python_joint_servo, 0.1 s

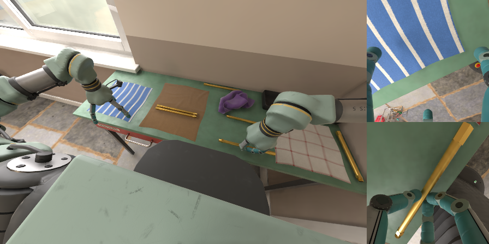R joints 100 42 -109 138 -122 92 68, 341 -171 786, 2 0 -100, -100 1 -2, 6, tips 0 -20 146, 6 3 147, -6 3 146. L joints 37 83 -36 120 -132 115 -94, 347 446 791, 0 0 -100, 0 -100 0, 142, tips 0 82 147, 71 -41 147, -71 -41 147. Torso joints 223. Base. Head 16 56. Camera 92 21 1247, 53 16 -83, 28 -96 0
right.servo_j([1.749, 0.741, -1.899, 2.405, -2.130, 1.599, 1.185])
right.gripper.move(0.006)
right.move_thumb(0.000, -0.020, 0.146)
right.move_index(0.006, 0.003, 0.147)
right.move_middle(-0.006, 0.003, 0.146)
left.servo_j([0.647, 1.445, -0.632, 2.096, -2.312, 2.003, -1.637])
left.gripper.move(0.142)
left.move_thumb(0.000, 0.082, 0.147)
left.move_index(0.071, -0.041, 0.147)
left.move_middle(-0.071, -0.041, 0.147)
torso.move(0.223)
base.move(0.000, 0.000, 0.000)
head.move(0.285, 0.978)

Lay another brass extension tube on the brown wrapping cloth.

right.servo_j([1.752, 0.624, -1.854, 2.378, -2.149, 1.622, 1.273])
right.gripper.move(0.001)
right.move_thumb(0.000, -0.015, 0.144)
right.move_index(-0.001, -0.001, 0.143)
right.move_middle(0.001, 0.000, 0.142)
